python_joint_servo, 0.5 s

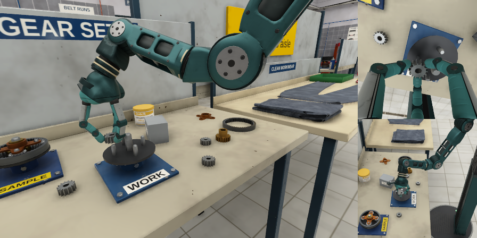R joints -34 27 85 30 -85 133, 452 316 116, 0 -1 -100, -7 -100 1, 33, tips 0 -23 152, 22 13 152, -22 12 152. Torso joints 778. Base. Camera -25 362 295, 85 -43 -31, -47 -88 -5
arm.servo_j([-0.593, 0.471, 1.476, 0.529, -1.489, 2.314])
arm.gripper.move(0.033)
arm.move_thumb(0.000, -0.023, 0.152)
arm.move_index(0.022, 0.013, 0.152)
arm.move_middle(-0.022, 0.012, 0.152)
torso.move(0.778)
base.move(0.000, 0.000, 0.000)

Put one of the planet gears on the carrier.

arm.servo_j([-0.598, 0.469, 1.461, 0.517, -1.468, 2.316])
arm.gripper.move(0.018)
arm.move_thumb(0.000, -0.015, 0.148)
arm.move_index(0.009, 0.005, 0.146)
arm.move_middle(-0.008, 0.005, 0.146)
